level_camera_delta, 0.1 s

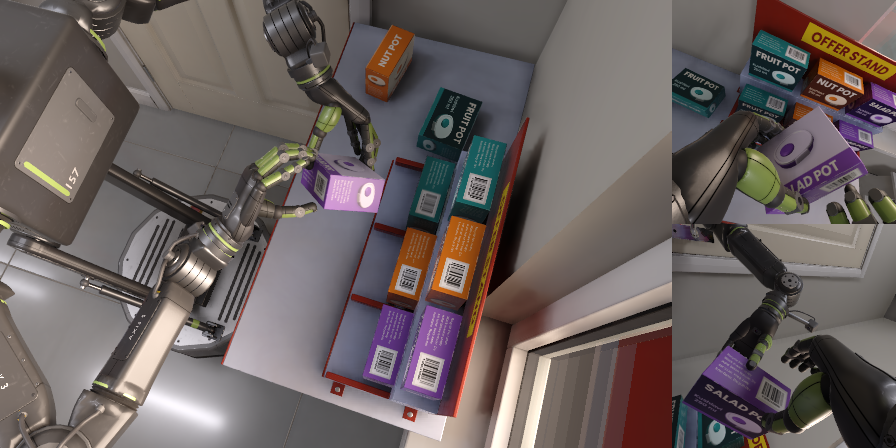R -87 735 326, 93 26 26, -1 -68 73, 73, tips 15 4 125, 21 91 125, 4 92 125, -13 93 122, -27 91 108. L -37 783 378, -17 61 -77, -91 -40 -11, 90, tips 14 5 125, 21 -101 126, 4 -99 125, -13 -99 122, -28 -95 107. Base. Camera 1030, -5 94 33, 100 6 0

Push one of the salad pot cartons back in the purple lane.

R521513500502501500493t500503500i500498500m500498500r500499500l499502500 L500500500500500500485t500483502i500507501m500504500r500503501l500498500 B500500500
